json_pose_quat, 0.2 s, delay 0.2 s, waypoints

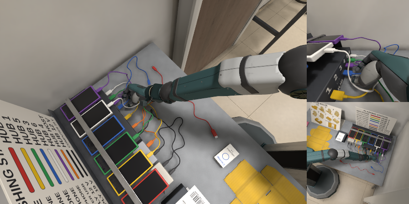R 668 480 36, 8 71 -70, 99 -16 -5, 9, tips 15 30 125, 15 64 125, 7 43 74. Base. Camera 396 501 719, 27 -16 -95, -64 -77 -5
{"arm": {"position": [0.668, 0.480, 0.036], "rotation": [0.269, -0.709, -0.588, -0.281], "gripper": 0.009, "thumb": [0.015, 0.030, 0.125], "index": [0.015, 0.064, 0.125], "middle": [0.007, 0.043, 0.074]}, "base": [0.000, 0.000, 0.000]}

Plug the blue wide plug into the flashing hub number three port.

{"arm": {"position": [0.668, 0.479, 0.036], "rotation": [0.271, -0.709, -0.588, -0.281], "gripper": 0.000, "thumb": [0.015, 0.036, 0.125], "index": [0.015, 0.059, 0.125]}}
